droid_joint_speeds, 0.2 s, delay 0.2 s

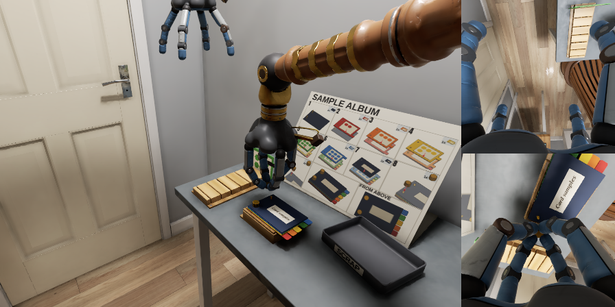R joints -5 77 -107 78 80 -71 -71, 581 227 95, 0 0 -100, -92 39 0, 10, tips 0 -13 177, 15 -1 177, 0 17 178, -15 0 178. L joints 82 88 -82 102 89 -99 150, 589 583 392, -1 0 -100, 64 -77 0, 195, tips 0 110 179, 110 0 179, 0 -110 179, -110 0 179. Torso joints 452. Base. Camera 122 -224 496, 53 72 -45, 80 -60 0

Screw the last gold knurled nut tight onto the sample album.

[0.00, -0.04, -0.02, -0.04, -0.03, 0.03, -0.02, 1.00, 0.000, 0.000, 0.000, 0.000, 0.000, 0.000, 0.000, 0.000, 0.000, 0.000, 0.000, 0.000, 0.00, 0.00, 0.00, 0.00, 0.00, 0.00, 0.00, 0.00, 0.000, 0.000, 0.000, 0.000, 0.000, 0.000, 0.000, 0.000, 0.000, 0.000, 0.000, 0.000, 0.000, 0.000, 0.000, 0.00]
